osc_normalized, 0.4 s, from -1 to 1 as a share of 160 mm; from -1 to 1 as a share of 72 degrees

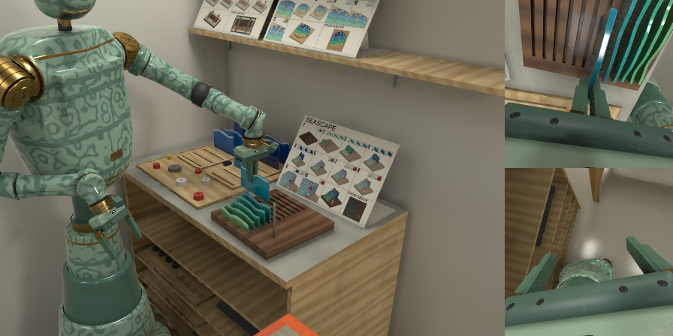R 249 -142 924, 49 -1 -87, -1 -100 1, 110. L 503 243 1017, 0 0 -100, -52 -86 0, 6. Base. Camera 1010 -1096 1707, -32 85 -41, 93 36 1

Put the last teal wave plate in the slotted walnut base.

[0.000, 0.000, 0.000, 0.000, 0.000, 0.000, -1.00, 0.192, -0.190, -0.145, 0.002, 0.001, -0.007, 0.99, 0.000, 0.000, 0.000]
